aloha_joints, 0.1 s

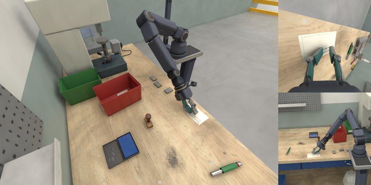R joints -6 59 50 122 11 -7 8, 310 406 19, -14 67 -73, -15 71 69, 28. Camera 710 666 596, -26 -65 -71, -90 44 -7
[-0.107, 1.037, 0.881, 2.129, 0.191, -0.114, 0.140, 0.29]

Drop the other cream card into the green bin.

[-0.220, 1.056, 0.883, 2.100, 0.228, -0.184, 0.170, 0.28]
